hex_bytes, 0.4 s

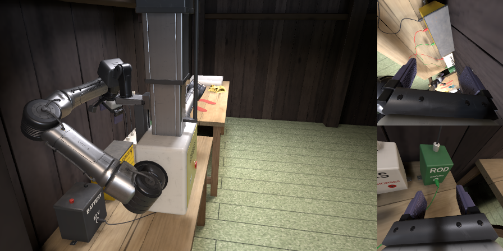R -175 712 1759, -69 48 54, 36 -42 83, 65. L -347 398 1089, -18 91 38, -72 -39 58, 94. Base. Camera 887, 0 39 92, 100 0 0

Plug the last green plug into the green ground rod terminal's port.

83E8367467E37A5878000800800800800800800000800800800
